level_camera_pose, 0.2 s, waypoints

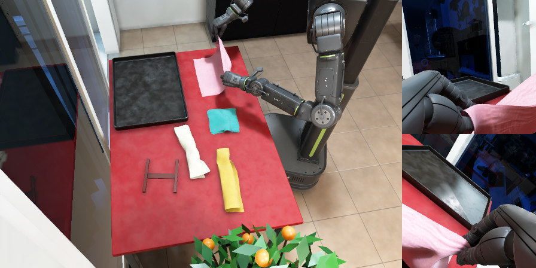R 92 1015 1331, -11 99 -13, -97 -14 -20, 0, tips 12 35 106, 20 43 106, 5 44 106, -8 36 47, -18 35 42. L 121 1057 1103, -28 67 69, 90 42 -4, 0, tips 12 -35 105, 21 -41 105, 3 -39 106, -8 -36 47, -18 -35 43. Base. Camera 1161, 1 81 59, 100 -1 0
R523754583489599487403486480000t500500500i500500500m500500500r500500500l500500500 L530764526472567569590542496000t500500500i500500500m500500500r500500500l500500500 B500500500

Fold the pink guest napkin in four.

R526756583491599488403489480000t502516494i498494498m500493496 L533766526473567569591541495000t502487495i498505498m501506497l500501501
